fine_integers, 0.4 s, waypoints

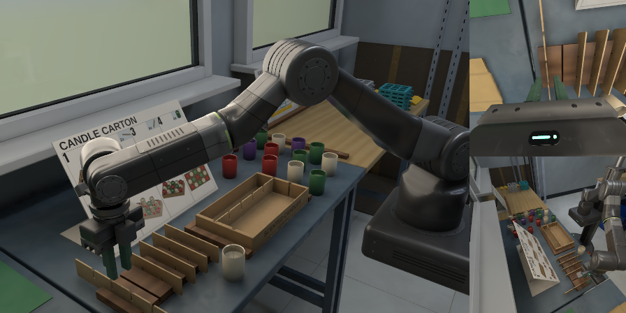R 498 572 95, 0 0 -100, 1 -100 0, 24. Base. Camera -53 966 625, 53 -74 -41, -81 -58 1
49755,57242,9495,31398,171,-55,2384,0,0,0

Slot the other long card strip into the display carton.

49778,57313,4073,31419,170,-22,2384,-5,-14,-3
